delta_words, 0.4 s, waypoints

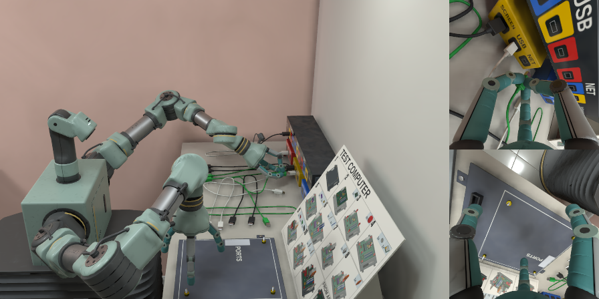R -81 722 960, 0 100 0, -2 0 100, 142, tips 0 -82 147, 71 41 147, -71 41 147. L 194 752 1484, 82 57 -6, 57 -82 2, 5, tips 0 7 142, 13 -1 144, -11 -4 144. Base. Camera 805, 0 41 91, 100 0 0

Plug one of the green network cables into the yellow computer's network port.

R right 0 L right 22 down 23 away 11 ccw 3 open 6t500486491i473509482m526512482 B500500500
